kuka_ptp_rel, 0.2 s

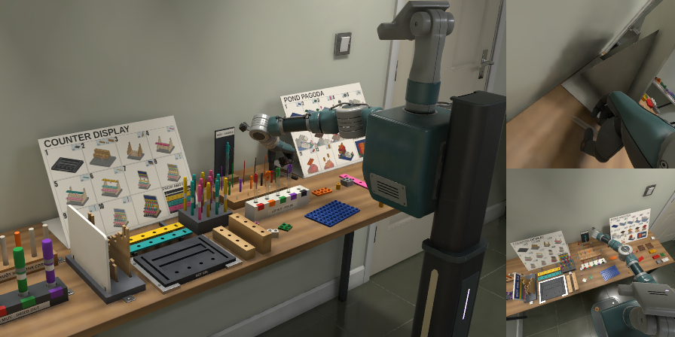R joints 78 5 -97 31 52 -93 113, 709 -176 15, -1 -8 -100, 12 -99 8, 11, tips 17 29 106, 18 65 107, 7 44 74, -10 40 66, -22 39 60. Torso joints 630. Base. Camera -709 1152 785, 71 -60 -37, -64 -77 4

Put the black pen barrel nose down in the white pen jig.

PTP_REL {A1 -0.41, A2 -0.13, A3 0.01, A4 -0.58, A5 -0.18, A6 0.53, A7 -0.10}
GRIP(11.0)
